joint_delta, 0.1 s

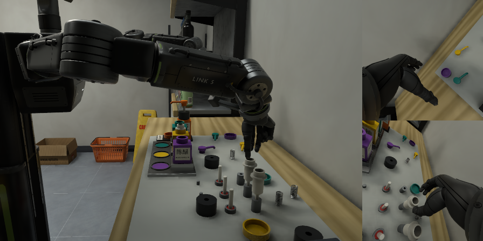R joints 99 65 -111 72 127 -54 -53, 572 -401 997, 0 0 -100, 69 73 0, 40, tips 12 12 105, 20 65 105, 5 65 105, -8 34 55, -18 33 50. L joints 110 31 -112 76 95 -48 23, 662 129 1092, 1 0 -100, -92 40 0, 81, tips 13 10 103, 18 -89 104, 3 -90 105, -11 -90 102, -24 -88 86. Torso joints 749. Base. Camera 275 -942 1217, 21 95 -24, 98 -22 0

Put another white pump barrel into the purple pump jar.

R474498500499507523486499t500500500m500500500r500500501l500500499 B500500500
